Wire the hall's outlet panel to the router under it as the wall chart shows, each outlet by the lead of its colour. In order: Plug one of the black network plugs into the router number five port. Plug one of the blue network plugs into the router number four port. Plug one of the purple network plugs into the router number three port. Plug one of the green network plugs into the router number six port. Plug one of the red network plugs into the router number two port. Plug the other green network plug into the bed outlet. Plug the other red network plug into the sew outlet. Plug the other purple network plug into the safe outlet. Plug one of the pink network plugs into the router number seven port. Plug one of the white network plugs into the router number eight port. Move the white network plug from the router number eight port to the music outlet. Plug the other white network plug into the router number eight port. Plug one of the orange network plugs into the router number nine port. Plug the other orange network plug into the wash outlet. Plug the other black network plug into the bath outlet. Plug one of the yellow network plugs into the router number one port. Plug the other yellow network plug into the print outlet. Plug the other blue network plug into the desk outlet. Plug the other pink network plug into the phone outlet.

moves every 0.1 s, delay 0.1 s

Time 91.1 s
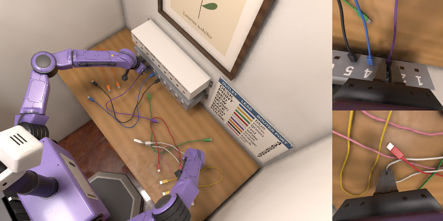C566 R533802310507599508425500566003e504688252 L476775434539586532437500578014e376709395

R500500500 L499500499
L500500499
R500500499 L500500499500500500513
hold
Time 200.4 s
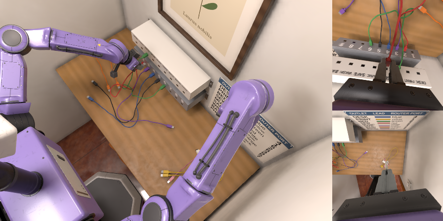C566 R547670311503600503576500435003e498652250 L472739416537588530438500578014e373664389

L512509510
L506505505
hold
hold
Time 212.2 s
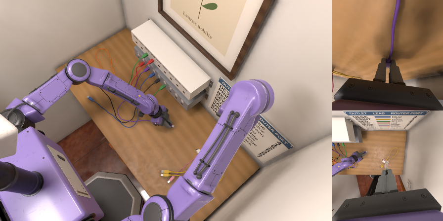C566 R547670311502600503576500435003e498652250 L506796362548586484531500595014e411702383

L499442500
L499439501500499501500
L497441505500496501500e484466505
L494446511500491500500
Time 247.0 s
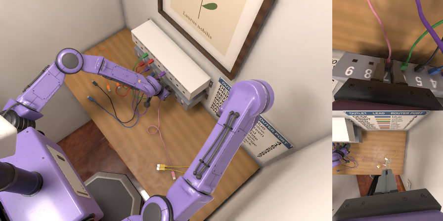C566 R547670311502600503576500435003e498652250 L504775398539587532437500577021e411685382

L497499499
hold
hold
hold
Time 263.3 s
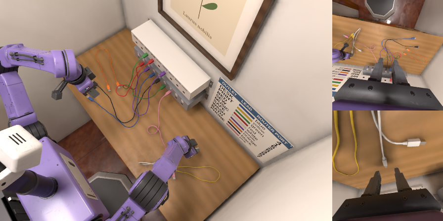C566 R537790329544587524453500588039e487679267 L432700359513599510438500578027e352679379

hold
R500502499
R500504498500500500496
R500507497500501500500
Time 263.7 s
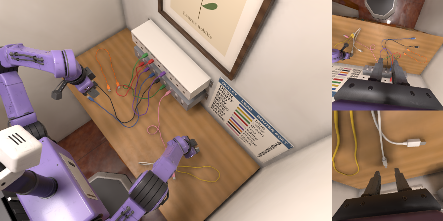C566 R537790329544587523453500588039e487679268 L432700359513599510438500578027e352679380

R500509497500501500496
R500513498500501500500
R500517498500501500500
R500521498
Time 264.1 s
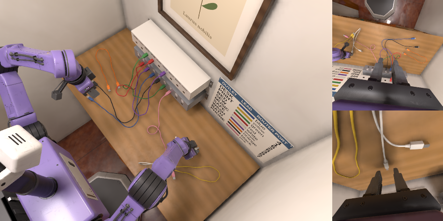C566 R537793328544587523454500589034e486680270 L432700359513599510438500578027e352679380

R499522499e498514514
R500517500e499511510
R499512500e500508506
Re498504504
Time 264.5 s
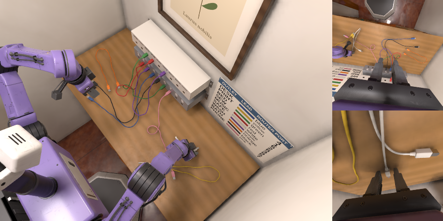C566 R536800328544587523454500589034e485684275 L432700359513599510438500578027e352679380

hold
hold
hold
R501500500500500501466
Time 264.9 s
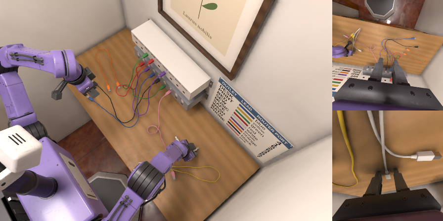C566 R536801328545587523454500589034e485685276 L432700359513599510438500578027e352679379

hold
hold
R500500500
hold
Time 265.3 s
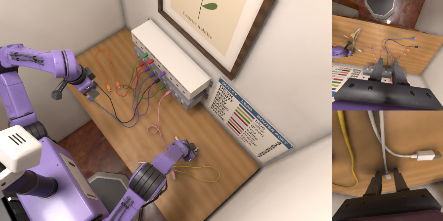C566 R537801328544587523454500589034e486685275 L432700359513599510438500578027e352679379

hold
hold
hold
R500497500
R500493500
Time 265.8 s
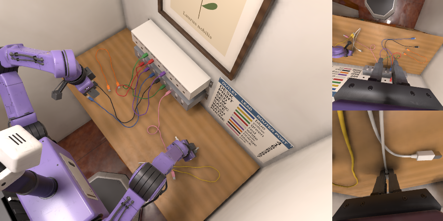C566 R537801328544587523454500589012e486685275 L432700359513599510438500578027e352679379

R498484500
R496476500501500501500
R489473502504500504500
R480475504508500508500
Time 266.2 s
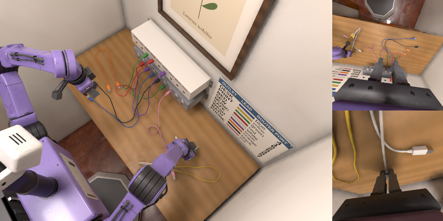C566 R536797328544587523454499589012e486682272 L432700359513599510438500578027e352679379

R470481506512499512500
R464486508514499514500
R461489508515499515500
R460490509516498516500
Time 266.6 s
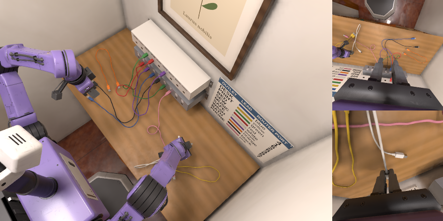C566 R525789331531588536455480587012e486675264 L432700359513599510438500578027e352679379

R460490510517498516500e475486506
R462490511518498515500e471489513
R466490514518499515500e478493512
R472489519518499514500
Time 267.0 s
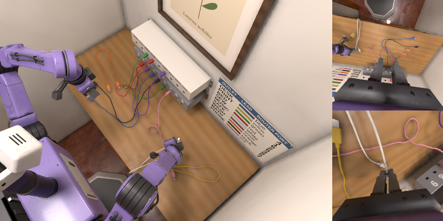C566 R512785334515582555460455579012e479670264 L432700359513599510438500578027e353679379

R477488522518499514500
R480488524518498513500
R481487524519499513500
R481487525519499512500
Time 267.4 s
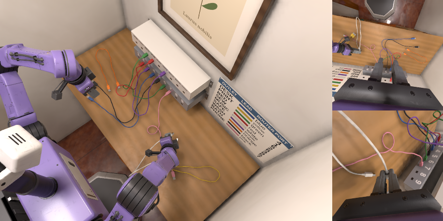C566 R503781342501570572468432566012e480671265 L432700359513599510438500578027e352679380

R483486527520499512500
R486486529520499512500
R491486532520499512500e522523503
R496486534520499511500
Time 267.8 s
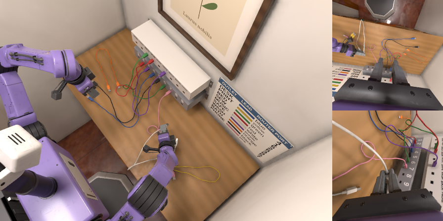C566 R498776352492550586478415548012e487675264 L432700359513599510438500578027e352679380

R499486537520499511500
R501486539521499510500
R503487540521499510500
R504489540520500509500
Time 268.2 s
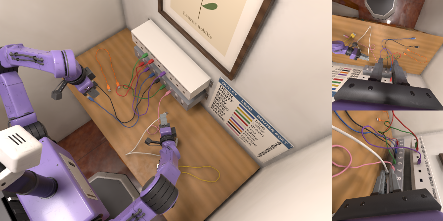C566 R497771366486526596490404525012e495686266 L432700359513599510438500578027e352679379

R507497538518500508500
R510505535515500507500
R515513530511500505500
R518517525
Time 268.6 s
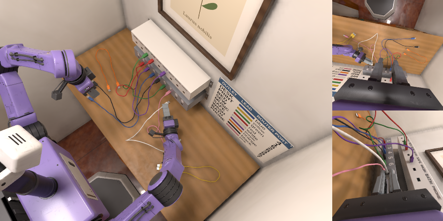C566 R500770379484504599499400504012e499701272 L432700359513599510438500578027e352679379

R516515517
R511510510
R506505505500500500500
hold
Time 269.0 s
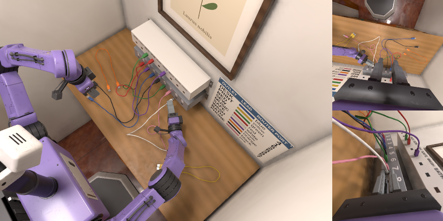C566 R506775385484500599500400500012e499712276 L432700359513599510438500578027e352679379

hold
hold
hold
R502501502500500499500
R505501503
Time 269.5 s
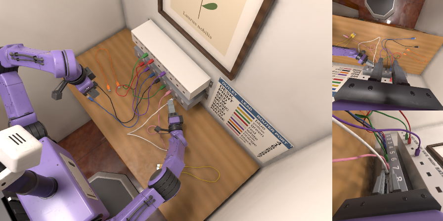C566 R506775385484500599500400500012e498714276 L432700359513599510438500578027e352679379

R507502505500501499500
R508501506
R508500506
R508500506
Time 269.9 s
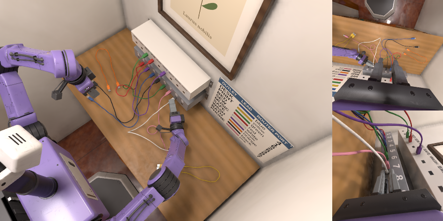C566 R508776387484500599499400500012e498715277 L432700359513599510438500578027e352679379

R510499507
R512499509
hold
hold
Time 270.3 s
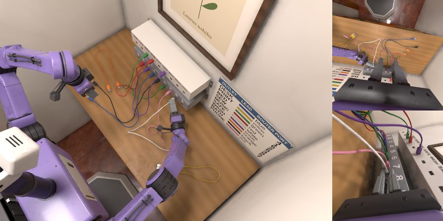C566 R508776387482501598499400500012e497717278 L431699358514598511438500578027e352679379

hold
R509499507
R507499506
R504499503
R501499501
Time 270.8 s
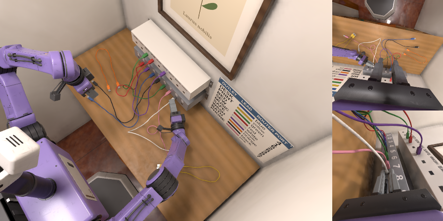C566 R508776387482500598499400500012e497717278 L431700358514598511438500578027e352679379

R500498499
R499498499
R501497500
R503498502
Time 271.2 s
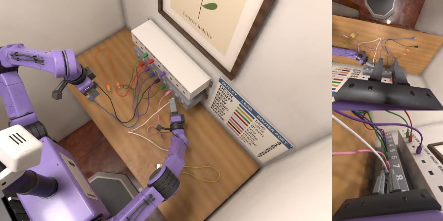C566 R508776387485500599499400500012e498715277 L432700359513599510438500578027e353679380

R506499505
R508499507
R510499508
R511499509
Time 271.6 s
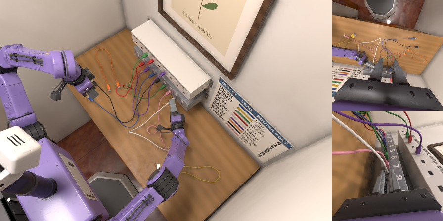C566 R508775387483501599499400500012e497716278 L431700358514598511438500578027e352679379

hold
hold
hold
R509499508
R506499506
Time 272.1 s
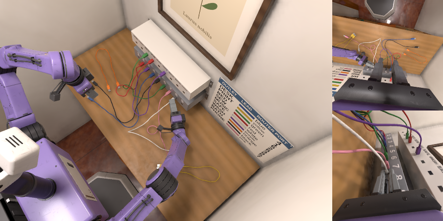C566 R508775387482501598499400500012e497716278 L431699358514598511438500578027e352679379

R503499503
R500499501
R499501500
R499503499
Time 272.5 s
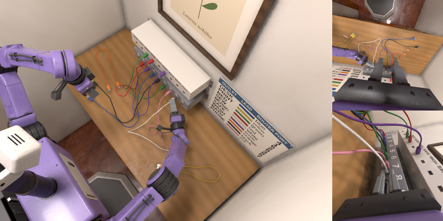C566 R508775387484500599499400500012e498715277 L432700359513599510438500578027e352679380

R501503500
R503503503
R505501505
R507501507
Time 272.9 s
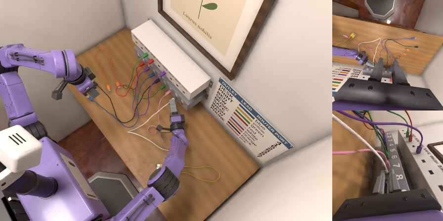C566 R509776387485500599499400500012e498716278 L432700359513599510438500578027e353679380

R509501508
R510501509
hold
hold
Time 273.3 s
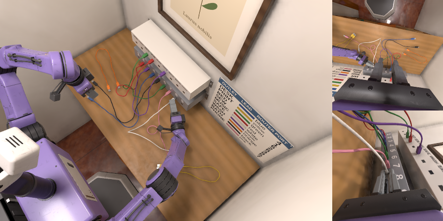C566 R509776387483500599499400500012e497717278 L431699358514598511438500578027e352679379

hold
R507502508
R500503502
R497502499
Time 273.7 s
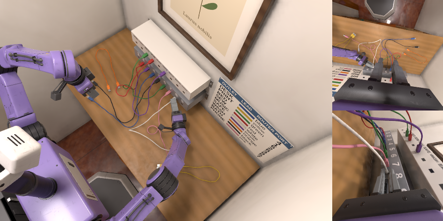C566 R510776388484499599499400499012e497718278 L432700358513599511438500578027e353679380

R495502497
R492501494
R490501493
R490501493
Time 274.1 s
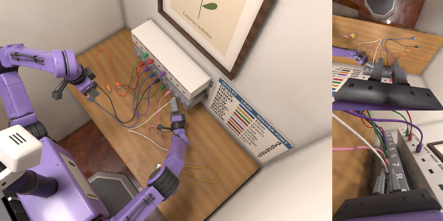C566 R509776387485499599499400499012e498716278 L432700359513599510438500578027e353679380

R493500495
hold
hold
hold
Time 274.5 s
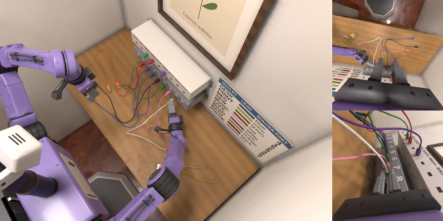C566 R506776385485500599499400500012e498714277 L432700359513599510438500578027e352679379

hold
R502499501500500501500
R504499502
R506499504
R507500505
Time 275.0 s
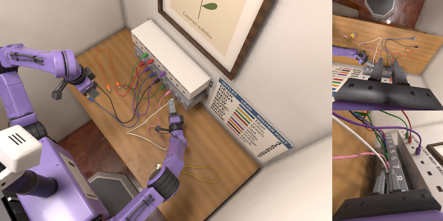C566 R507775386485500599500400500012e498714277 L432700359513599510438500578027e352679379

R507500506
R507500506
R507500505
R507500506
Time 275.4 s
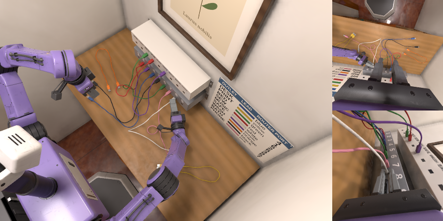C566 R509775387484500599500400500012e497716278 L432700358513599511438500578027e352679379

hold
hold
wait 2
R506500505
R508500507500502500500
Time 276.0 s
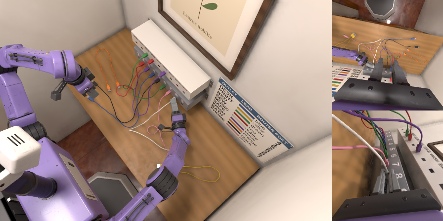C566 R510775388484500599500400500012e497717278 L432700358514599511438500578027e352679379

R511500510500503500500
R513500512500504500500
R511500510
hold
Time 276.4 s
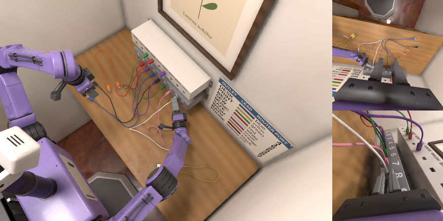C566 R511775389485500599500400500012e497718279 L431700358514598511438500578027e352679379

R508500507
R504500503500502501500
R501500500500501501500
R498500498500500500500
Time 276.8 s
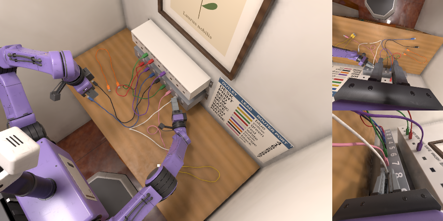C566 R511775389485500599500400500012e497718279 L431700358514598511438500578027e352679379

R498500498
R498500498
hold
hold
hold
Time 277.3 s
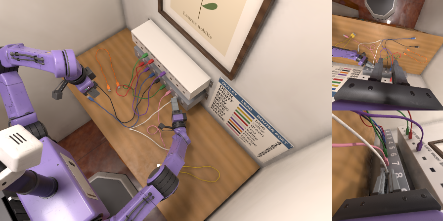C566 R511775389485500599500400500012e497717279 L432700359513599510438500578027e353679380

R498500497500499500510
hold
R499499498500499500505
R500500500
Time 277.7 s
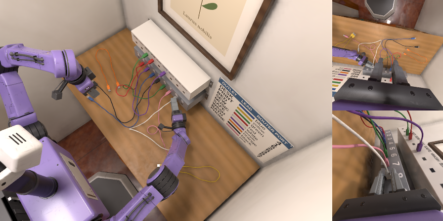C566 R510775388485500599500400500022e497716278 L432700359513599510438500578027e352679380

R500500498
R501501494
R501500485e508493491
R500500475e512488485
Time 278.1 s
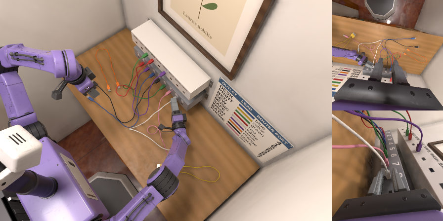C566 R510776387484500599500400500027e497716278 L432700359513599510438500578027e352679379

R499497465
R497492460
R494483462
R490472469
